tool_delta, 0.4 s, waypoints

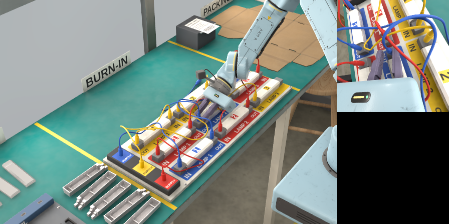R 62 900 1163, -65 52 -55, -63 3 77, 20. Base. Camera 1750, -2 61 79, 100 4 0

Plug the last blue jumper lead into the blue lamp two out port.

R502501493500499499500 B500500500
